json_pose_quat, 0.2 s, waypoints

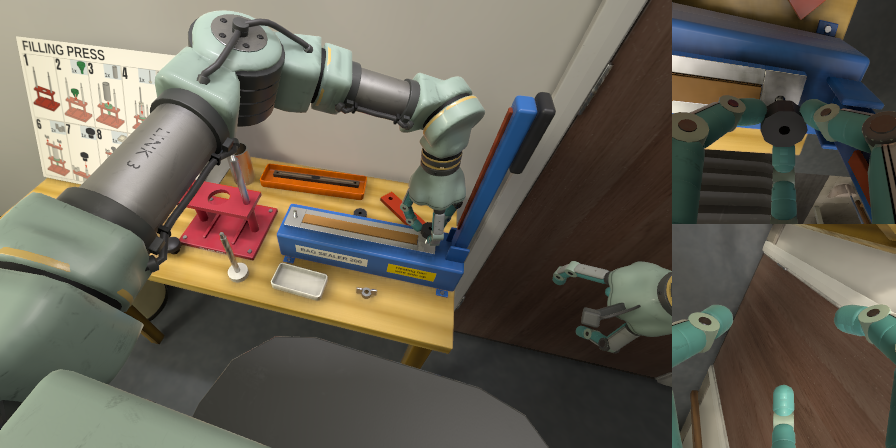R 453 -292 988, 40 13 -91, 91 2 41, 80, tips 0 -48 147, 42 24 147, -42 24 147. L 528 -34 988, -3 -12 -99, 70 -71 6, 28, tips 0 22 146, 19 -11 146, -19 -11 146. Base. Head 17 50. Camera 100 20 1476, 61 19 -77, 29 -96 0
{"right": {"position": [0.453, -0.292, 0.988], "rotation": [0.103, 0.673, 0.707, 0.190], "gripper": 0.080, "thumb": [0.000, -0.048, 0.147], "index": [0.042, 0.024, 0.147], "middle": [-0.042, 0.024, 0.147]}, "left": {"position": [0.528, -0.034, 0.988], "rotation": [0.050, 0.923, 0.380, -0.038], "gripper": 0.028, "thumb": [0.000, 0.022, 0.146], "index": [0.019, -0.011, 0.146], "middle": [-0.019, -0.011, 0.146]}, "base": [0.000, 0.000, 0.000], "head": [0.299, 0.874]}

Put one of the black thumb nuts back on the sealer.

{"right": {"thumb": [0.000, -0.049, 0.147], "middle": [-0.042, 0.023, 0.147]}, "left": {"position": [0.528, -0.033, 0.985], "gripper": 0.013, "thumb": [0.000, 0.014, 0.143], "index": [0.009, -0.005, 0.141], "middle": [-0.010, -0.006, 0.142]}, "head": [0.297, 0.873]}
